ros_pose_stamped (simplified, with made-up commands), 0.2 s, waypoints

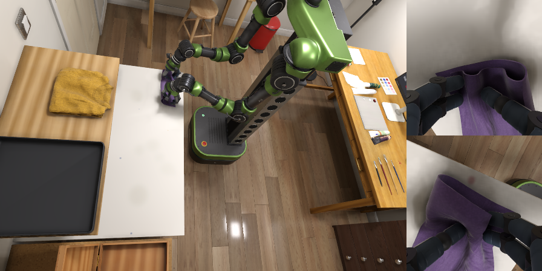R 505 -75 815, -2 -1 -100, -88 -47 3, 20, tips 0 -19 142, 12 21 144, -12 16 144. L 506 93 816, -3 2 -100, 88 -47 -3, 19, tips 0 16 143, 12 -20 145, -12 -20 145. Base. Camera 644 854 2041, -24 -40 -89, -97 3 25
right_pose: {position: {x: 0.5050, y: -0.0749, z: 0.8150}, orientation: {x: 0.859, y: -0.512, z: -0.007, w: 0.011}}
right_gripper: {position: 0.0202}
right_thumb: {thumb_x: 0.0000, thumb_y: -0.0187, thumb_z: 0.1417}
right_index: {index_x: 0.0115, index_y: 0.0207, index_z: 0.1437}
right_middle: {middle_x: -0.0115, middle_y: 0.0163, middle_z: 0.1435}
left_pose: {position: {x: 0.5063, y: 0.0926, z: 0.8159}, orientation: {x: -0.856, y: -0.516, z: 0.008, w: 0.014}}
left_gripper: {position: 0.0191}
left_thumb: {thumb_x: 0.0000, thumb_y: 0.0164, thumb_z: 0.1427}
left_index: {index_x: 0.0115, index_y: -0.0201, index_z: 0.1448}
left_middle: {middle_x: -0.0115, middle_y: -0.0195, middle_z: 0.1449}
base: {forward: 0.0000, left: 0.0000, turn_left: 0.000}

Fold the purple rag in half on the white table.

right_pose: {position: {x: 0.5056, y: -0.0756, z: 0.8148}, orientation: {x: 0.860, y: -0.510, z: -0.004, w: 0.010}}
right_gripper: {position: 0.0221}
right_thumb: {thumb_x: 0.0000, thumb_y: -0.0217, thumb_z: 0.1437}
right_index: {index_x: 0.0115, index_y: 0.0197, index_z: 0.1457}
right_middle: {middle_x: -0.0115, middle_y: 0.0163, middle_z: 0.1455}
left_pose: {position: {x: 0.5068, y: 0.0928, z: 0.8128}, orientation: {x: -0.858, y: -0.514, z: 0.005, w: 0.012}}
left_gripper: {position: 0.0231}
left_thumb: {thumb_x: 0.0000, thumb_y: 0.0204, thumb_z: 0.1447}
left_index: {index_x: 0.0115, index_y: -0.0207, index_z: 0.1461}
left_middle: {middle_x: -0.0115, middle_y: -0.0192, middle_z: 0.1461}
base: {forward: -0.0001, left: -0.0006, turn_left: 0.000}
